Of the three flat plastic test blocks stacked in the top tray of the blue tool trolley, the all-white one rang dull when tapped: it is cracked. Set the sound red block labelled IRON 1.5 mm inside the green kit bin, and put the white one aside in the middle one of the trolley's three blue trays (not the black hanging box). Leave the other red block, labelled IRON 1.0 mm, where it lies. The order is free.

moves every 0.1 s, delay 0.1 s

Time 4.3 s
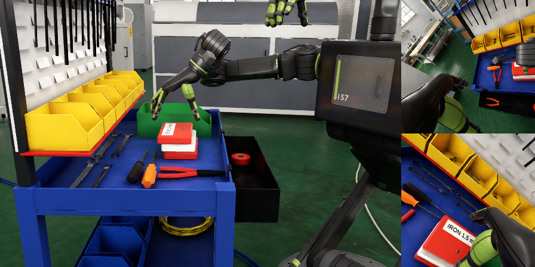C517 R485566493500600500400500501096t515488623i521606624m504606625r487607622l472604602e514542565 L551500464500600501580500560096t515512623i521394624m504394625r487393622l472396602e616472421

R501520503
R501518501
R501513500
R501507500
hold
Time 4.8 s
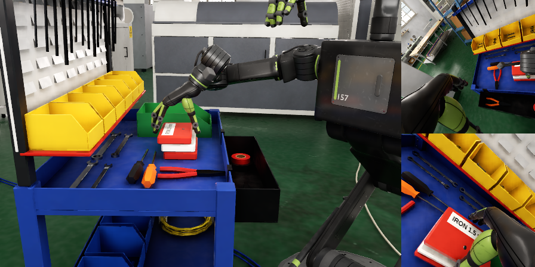C517 R485575494500600500400500501096t515488623i521606624m504606625r487607622l472604602e515545568 L551500464500600501580500560096t515512623i521394624m504394625r487393622l472396602e616472421

hold
Rt500505501i500495501m500494500r500494500l500496502
Rt500512501i500488501m500488500r500488500l500491505
Rt500508501i500493501m500489500r500489500l500493504
Ri500498500m500495500r500495500l500495502
Rt500510502i500497501m500499500r500499500l501497501
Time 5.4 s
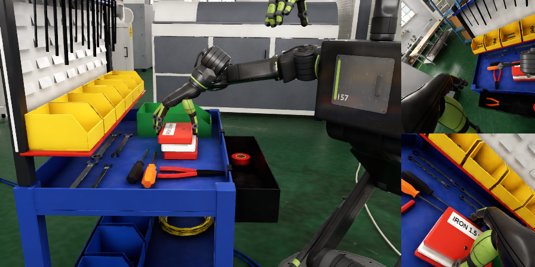C517 R485575494500600500400500501088t515494624i521597625m504597625r487597621l472596606e515545568 L551500464500600501580500560096t515512623i521394624m504394625r487393622l472396602e616472421

Rt500526502i500489501m500496500r500498500
Rt501539499i499482501m500492500r500496501
Rt501540498i499479501m500489500r500494501
Ri500478501m500488500l499502499
Rt500537498i500479501
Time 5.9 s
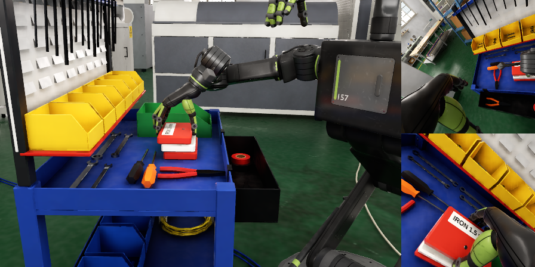C517 R485575494500600500400500501084t516498625i521597625m504597625r487597622l473590609e515545568 L551500464500600501580500560096t515512623i521394624m504394625r487393622l472396602e616472421

Rt499536498m501489500
Rt499535498i500480501r501495501
hold
R501497500t499534499i500481501
R501491500t500533499r500495500
R501483500500498500500m500490500r500496500
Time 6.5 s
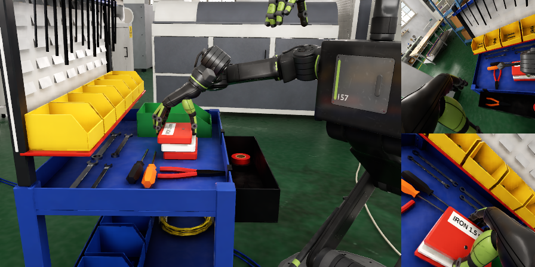C517 R485574494500600500400500501084t515498625i521597625m504597625r488598622l473590609e515545567 L551500464500600501580500560096t515512623i521394624m504394625r487393622l472396602e616472421

R502476503500493500500t500532499i499482501
R502472506500489500500r500495501
R501472511501485500500
R501474516501482500500e507485525
R501478521500481500500t500531500e512486534
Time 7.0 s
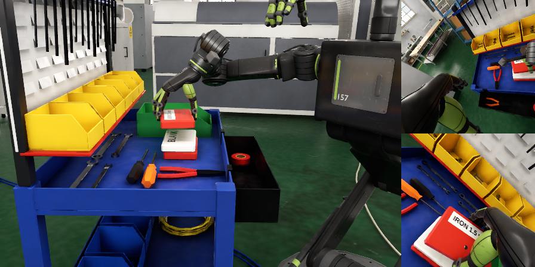C517 R485562498500600501402500482084t515498624i521597625m504597625r487598622l473590609e516539575 L551500464500600501580500560096t515512623i521394624m504394625r487393622l472396602e616472421

R501483524500481500500
R501489528500481500500
R501494531500481500500
R501496532500481499500
R502499532500481499500
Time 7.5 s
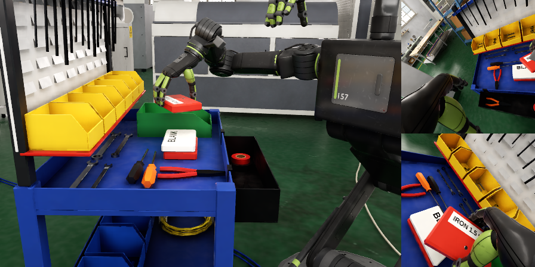C517 R485556512500600501414500449084t515497625i521596625m504597625r487597622l473590609e527534595 L551500465500600501580500560096t515512623i521394624m504394625r487393622l472396602e616472420

R502501531500482500500
R501501529500482500500
R501501528500481500500
R502502528500481500500
R502502529500481500500
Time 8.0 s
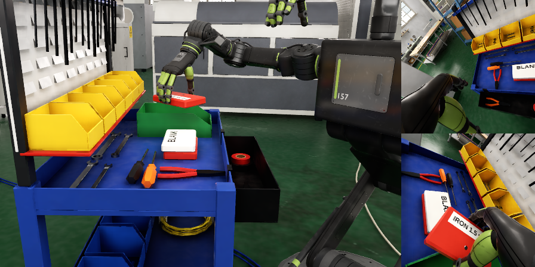C517 R486556528500600500436500423084t515497625i521596625m504597625r487597622l473590609e542526609 L551500465500600501580500560096t515512623i521394624m504394625r487393622l472396602e616472420

R502503530500481500500e518494513
R502504530500481500500e516495510
R501506528501482500500e511497507
R501507521501484500500
R501508513500486500500
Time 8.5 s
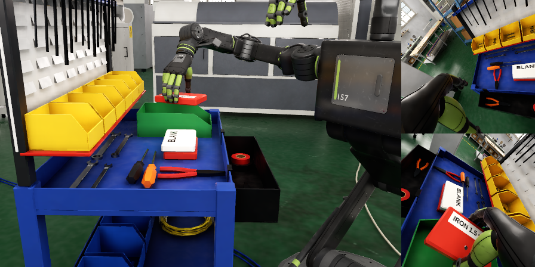C517 R486559544500600500465500406084t515497625i521596625m504597625r487597622l473590609e549524614 L551499465500600500580500560096t515512623i521394624m504394625r487393622l472396602e616472421

R501508507500489500500
R501505503501493500500
R501502500
hold
hold
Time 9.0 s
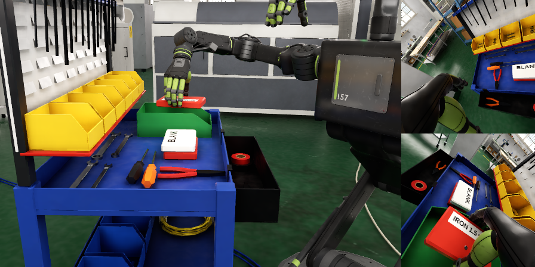C517 R486562547500600500479500402084t515497625i521596625m504597625r487597622l473590609e549524613 L551499465500600500580500560096t515512623i521394624m504394625r487393622l472396602e616472420

hold
R500504501
R500511502
R500519503
R500526502
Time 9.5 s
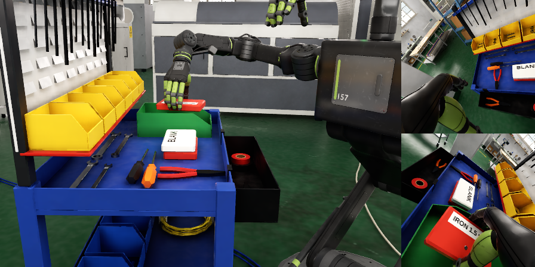C517 R486567548500600501478501402084t515497625i521596625m504597625r487597622l473591609e549524614 L551499465500600500580500560096t515512623i521394624m504394625r487393622l472396602e616472420

R500530501t499531500i500483502m500491500r501496500
R501530500
R501525499
R501519499t500533499i500482501m500490500
R501513499t500534499i500481501r500495501
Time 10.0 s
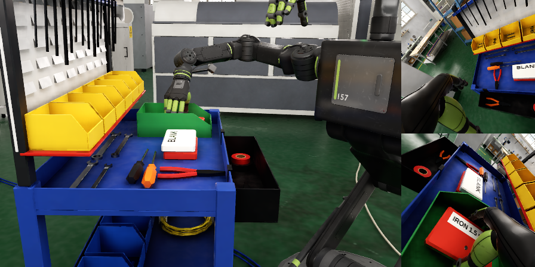C517 R486582548500600501478501402084t514497624i521597626m504597625r488598621l473591609e549524614 L551499465500600500580500560096t515512623i521394624m504394625r487393622l472396602e616472420

R501509499
R501505499
hold
hold
Rt501533499i499482501
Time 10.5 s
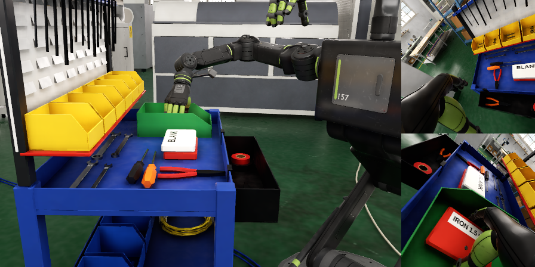C517 R486584548499600500478499402084t514497624i521596625m504597625r488598622l473591608e549524614 L551499465500600500580500560096t515512623i521394624m504394625r487393622l472396602e616472420

R501502500501500499500t501525500i499487501m500493500r500497500
R501501500t500508501i500496501m500498500r500499500l500501500
R500499499t500499500i500501500m500501500r500501500
Rt500497500i500503500m500503500r500503500l500503499
Rt500496500i500504500m500505500r500505500l500504498
Rt500495500i500505500m500505500r500505500l500510495
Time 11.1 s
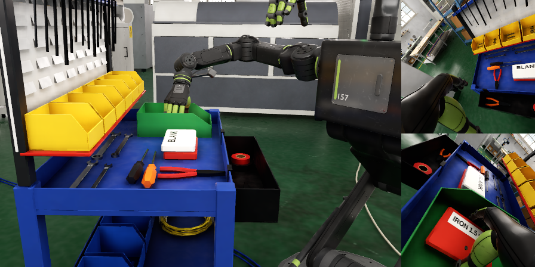C517 R486584548500600500478500402091t514494624i521600625m504600625r487600622l473594608e549524614 L551500465500600500580500560096t515512623i521394624m504394625r487393622l472396602e616472421

Rl500508496
Rt501499500
Rl499504498
hold
R501495500e500497500 L501495499e499496501
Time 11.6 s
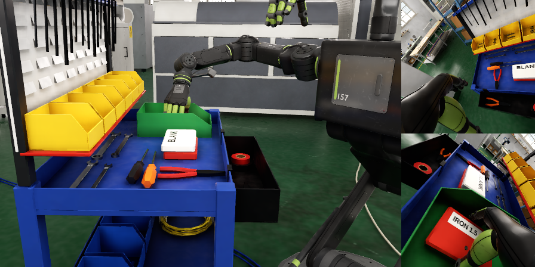C517 R486584548500600500478500402096t515490624i521604625m504604625r487604622l473601604e549524614 L551499465500600500580500560096t515512623i521394624m504394625r487393622l472396602e616472420

R501488500e500490500 L501488499e499489501
R501480499e500482500 L501481499e499482502
R501475499e500479500 L501476499e499478503
R501472499e501479500 L501473499e499477504
R500476500e500479500 L501477500e499478502
